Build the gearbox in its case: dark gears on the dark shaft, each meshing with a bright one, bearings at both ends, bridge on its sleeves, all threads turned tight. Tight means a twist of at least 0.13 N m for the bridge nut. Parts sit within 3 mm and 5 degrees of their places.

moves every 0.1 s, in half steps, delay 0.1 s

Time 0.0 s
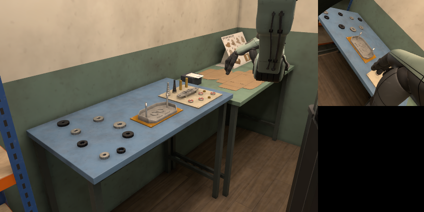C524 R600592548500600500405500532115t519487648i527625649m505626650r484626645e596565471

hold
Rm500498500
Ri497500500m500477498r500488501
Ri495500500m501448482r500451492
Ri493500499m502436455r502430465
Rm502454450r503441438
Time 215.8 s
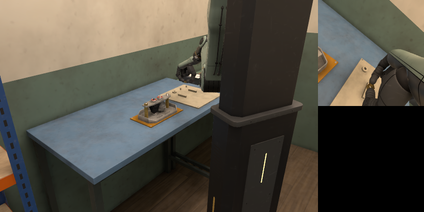C524 R537623604501600501423500564004t522539629i525570631m508554576r487552567e555587506

R450494455499462502500
R450498455499462502500
R450500455497462501500
R450500455497462501500
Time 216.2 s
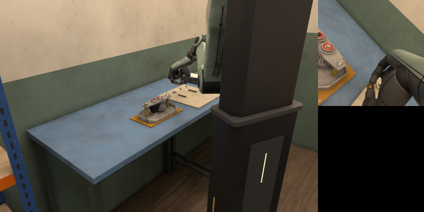C524 R527622595501600501409500542004t522539629i525570631m508554576r487552567e553588504

R450504455499462502500
R450510455499462502500
R457516459499468502500
R469524471497480501500
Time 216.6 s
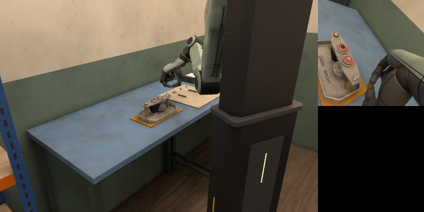C524 R516622585500600501401500515004t522539629i525570631m508554576r487552567e550588503

R480522483497490501500
R493510493
hold
hold
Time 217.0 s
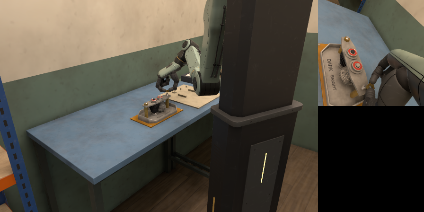C524 R510627579500600500400500501004t522539629i525570631m508554576r487552567e549589501

R500500500
R498502499501500503500
R499502494501500506500
R498502492502500508500
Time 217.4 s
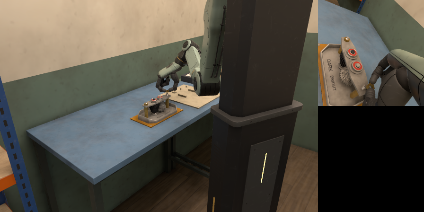C524 R510627579499600500400499501004t522539629i525570631m508554576r487552567e549589501

R499502490502500508500
R498504492501500506500t502505498i501493496
R499508497501500503500
R500510500
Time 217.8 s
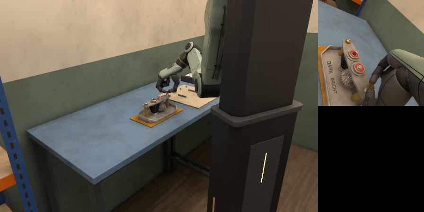C524 R510628577494600501400494501004t523539629i525570631m508554576r487552567e549590498

R500510500
R500508500
R500506500
R500504500499506497500
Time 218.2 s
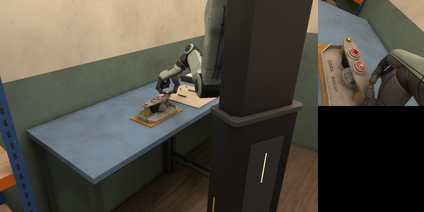C524 R510630578494600501400494501004t523539629i525570631m508554576r487552567e550590498

R500502500497516489500
R500502500499530487500
R500502500499548494500
R503502499498560499500
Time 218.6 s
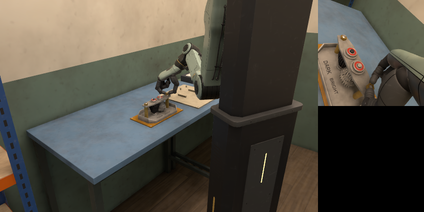C524 R510630578500600500402500518004t524538629i525569630m508554576r487552567e549590495

R503502499500564500500
R503502499501564498500
R501502498503564499500
R501502498502564501500
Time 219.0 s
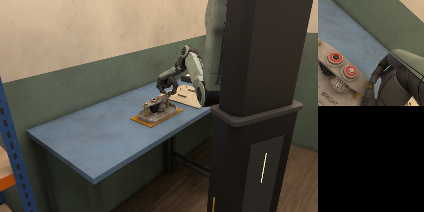C524 R511630578500600499421501562004t524538629i525569630m508554576r487552567e550593483

R501502498502562501500
R501502498501546498500
R501502498501522498500
hold
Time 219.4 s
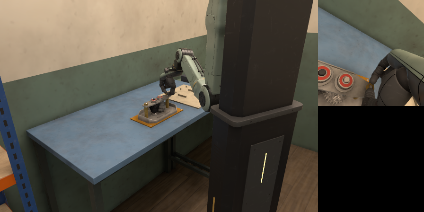C524 R511630578500600500449500586004t523538629i525569630m508554576r487552567e551593473

hold
Rt500505499i501496498
R498502499t500502499i500498499
Rt500499500i500501500
hold
Rt500499500i500501500
Rt500499500i500501500
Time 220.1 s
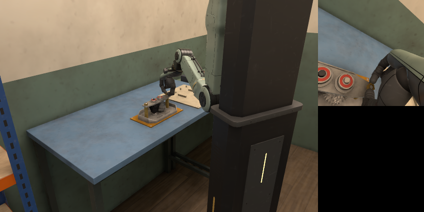C524 R511630577500600500451500587006t523537629i525571630m508554576r487552567e551593473

Rt500496500i499503500
Rt501495500i500504500
Rt500497500m500499502r500499502
Rt500501500i500503500m500499507r500498506
R498498499t499504500i499502500
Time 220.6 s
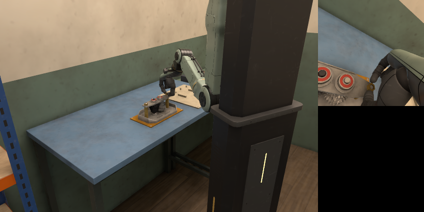C524 R511630577500600500451500587013t523533629i524574630m508554576r487552567e551593473

R487498490m500500507r500499506
R479498480m500500507r500499506
R498498480m500499506r500499506
R525498487r500499504
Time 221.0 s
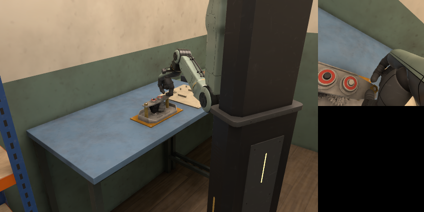C524 R508630575501600500451500587010t523536629i524576630m508553585r487550575e551593471

R537500504m500500502
R539502524
R519504533i500495499
R493502531i500496499
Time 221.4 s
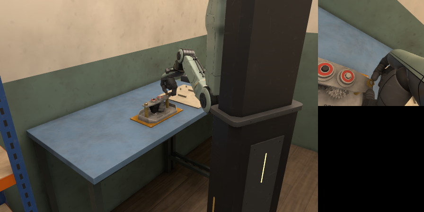C524 R514629576500600501451500587011t523536629i523579631m508553589r487549579e551593471

R470498514i500499500
R459500493
R466500474
R481500467
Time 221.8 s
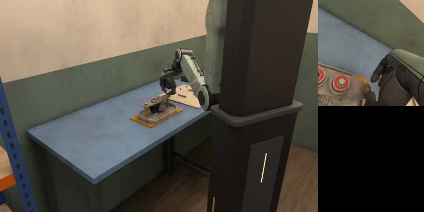C524 R511630580501600500451501587012t519534630i523576631m508553589r487549579e550593475

R507504474t503503498
R527502486t501501499
R537500504
R539500524t499500500
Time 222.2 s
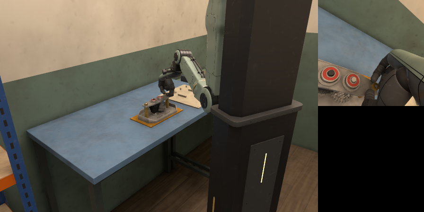C524 R510630574500600500451500587010t523536628i524578631m508553590r487549579e552593469

R520502532i500495498
R494502529
R470500514
R458500495i500501500
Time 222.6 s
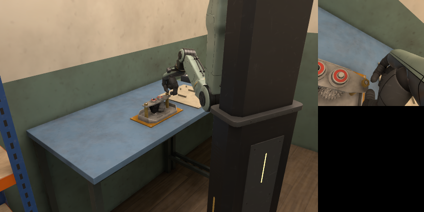C524 R514630580500600500451500587009t522536628i523576630m508553590r487549579e551593474

R466500474
R481500467t506503499
R504502474t504503499
R527500486t501501500
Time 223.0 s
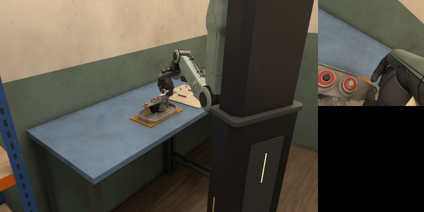C524 R508630575501600500451500587010t522536629i524577630m508553590r487549579e551593472

R539500506
R539502524t499499500i500498500
R518502532i500495499
R491502530i500496499
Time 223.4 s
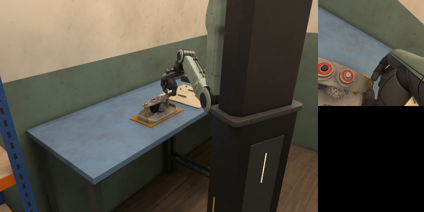C524 R513630576500600501451500587011t523537629i523580631m508553590r487549579e551593471

R470500514i500499500
R461500494
R466498474t502502500
R477500465t506503499
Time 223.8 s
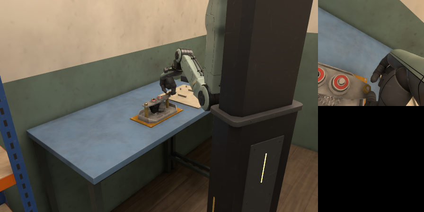C524 R512630580501600500451501587011t518534629i523576630m508553590r487549579e550593475

R504504472t504503499
R527502486t501501500
R539500506
R539500524
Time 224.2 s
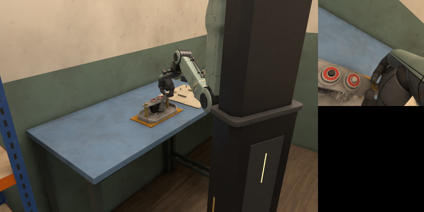C524 R509630574501600500451500587009t523536629i524576631m508553590r487549579e552593469

R519502533t499499500i500495498
R493502531
R470500514
R459500493
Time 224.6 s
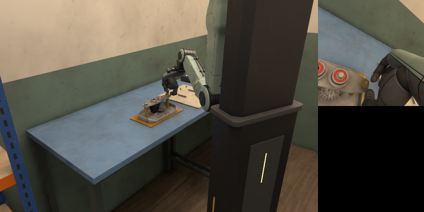C524 R514630579500600500451500587009t523536629i523576631m508553590r487549579e551593474

R466498474i500501500
R481500467t505504498
R507504474t503504498
R528502485t501501499
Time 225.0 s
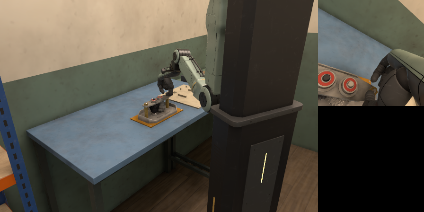C524 R508630577500600500451500587011t521534629i523577630m508553590r487549579e551593472

R539500506
R539500524t499500501i500497500
R518502532i500494499
R491502530
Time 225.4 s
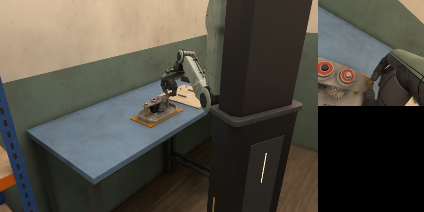C524 R514630576500600501451500587011t523536628i523579631m508553590r487549579e551593471

R470498514i500499500
R461498494i500501500
R466500474
R479502466t506503498
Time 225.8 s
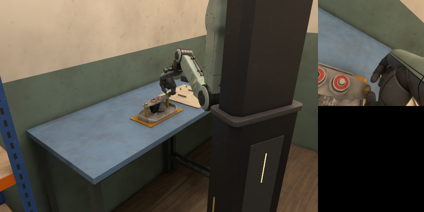C524 R511630579501600500451501587012t517533630i523576631m508553590r487549579e550593475

R505504473t505503498
R527500486t501501499
R539500506
R539500524
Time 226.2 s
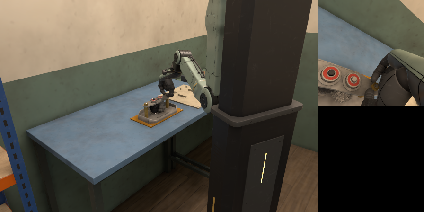C524 R510630574500600500451500587010t524537628i524579631m508553590r487549579e552593469

R518502532i500495498
R491502530i500496499
R470500514i500499500
R461500494
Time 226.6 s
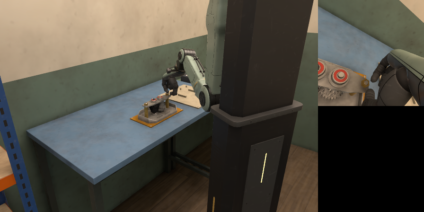C524 R514630579500600500451500587009t523537628i523577630m508553590r487549579e551593474

R466500474t502501500
R475500468t506502499
R500502488t504502499
R522502509t501501500
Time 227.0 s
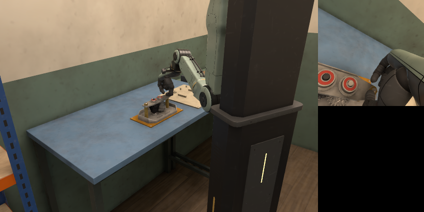C524 R508630576500600500451500587010t522535629i523576631m508553590r487549579e551593472

R521500511
Rt499500500
hold
R498500499
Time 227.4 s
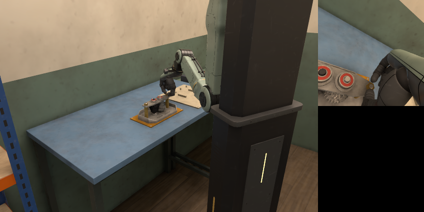C524 R511630577500600500451500587009t523536629i523576631m508553590r487549579e551593472

hold
hold
hold
hold
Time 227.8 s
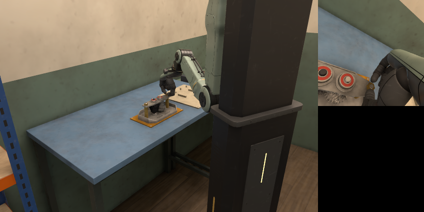C524 R511630577501600500451500587009t522536629i523576631m508553590r487549579e551593472

R500500500
hold
hold
R486500492
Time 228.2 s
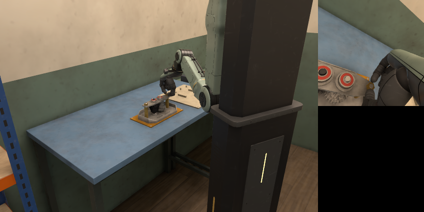C524 R511630577501600500451500587009t522536629i523576631m508553590r487549579e551593472

R477500481
R494500480
R523500486
R536500506
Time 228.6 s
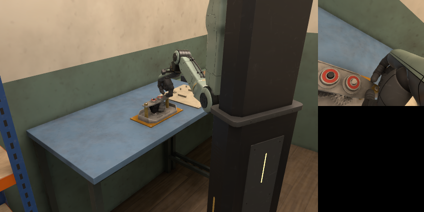C524 R509630574501600500451500587009t522536628i523576631m508553590r487549579e552593470

R539502524
R522504533i500495498
R498502529i500496498
R472500515i500499499
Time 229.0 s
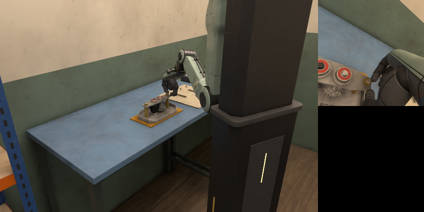C524 R515631578500600500451500587010t522536628i523577631m508553590r487549579e551593472

R459500498
R466500479i500501501
R477500469t505503499
R501502472t504503498
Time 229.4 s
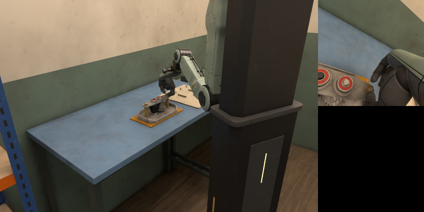C524 R509630578500600500451500587012t520534630i524576630m508553590r487549579e551593474

R525502483t501501500
R538500500
R539500520t499500500
R523502531i500495498
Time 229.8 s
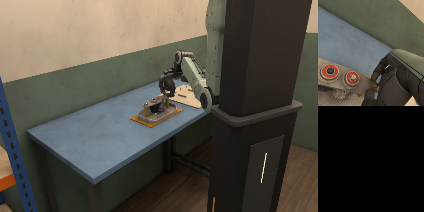C524 R511631574500600501451500587011t523536629i524580632m508553590r487549579e552593469

R500502531i500494498
R475500517i500498499
R461500502500500500500
R465498481i500501500
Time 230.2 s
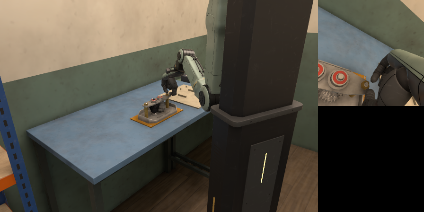C524 R514631580500600500451500587009t522536628i524576630m508553590r487549579e550593475

R472500469
R495502471t504503499
R522502480t501501500
R537500497
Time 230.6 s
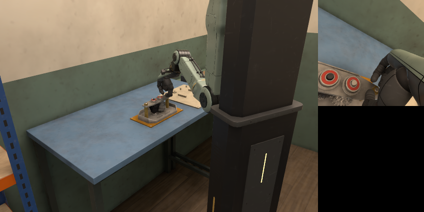C524 R508631575500600500451500587009t522536628i524576630m508553590r487549579e551593471

R540500515
R529502530i500495499
R505502534
R479500522
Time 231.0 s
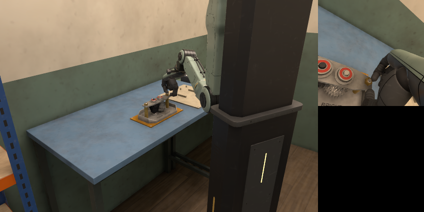C524 R515631577500600500451500587010t523536629i523578631m508553590r487549579e551593472

R462500504
R464500482
R472500469i500501500
R493502470t504504498
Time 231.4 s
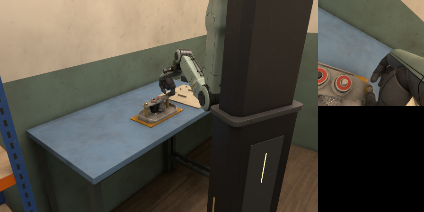C524 R510631578500600500451500587013t519533630i524576631m508553590r487549579e550593474

R517502477t501502499
R534500495t500501500
R539500513t499499501
R530502528i500496499
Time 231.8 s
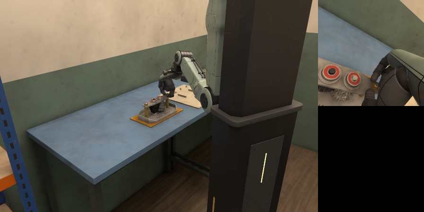C524 R511631574500600500451500587011t523537628i524581632m508553590r487549579e552593469

R510502532i500494498
R485500524
R466500509i500499500
R462500488i500501500
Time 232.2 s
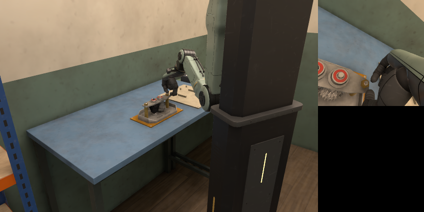C524 R513631580500600500451500587010t522536629i524576630m508553590r487549579e551593474

R469500471t503503499
R487500468t505504498
R513502475
R531502491t500501499
